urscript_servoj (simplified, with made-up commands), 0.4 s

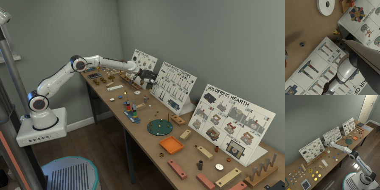R joints -15 53 60 -46 23 -59, 957 121 93, 70 -60 -38, 39 77 -50, 136, tips 21 -53 149, 37 202 140, 6 213 149, -24 190 149, -54 175 121. Torso joints 457. Base. Camera 410 -1286 827, 24 85 -48, 95 -30 -7
servoj([-0.2549, 0.9302, 1.0475, -0.8082, 0.3965, -1.0367])
rq_move(0)
set_thumb([0.021, -0.053, 0.149])
set_index([0.037, 0.202, 0.140])
set_middle([0.006, 0.213, 0.149])
set_ring([-0.024, 0.190, 0.149])
set_little([-0.054, 0.175, 0.121])
set_torso([0.457])
set_base([0.000, 0.000, 0.0000])

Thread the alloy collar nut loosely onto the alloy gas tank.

servoj([-0.2524, 0.8796, 1.1370, -0.8733, 0.3760, -0.9680])
set_thumb([0.021, -0.053, 0.148])
set_index([0.040, 0.204, 0.137])
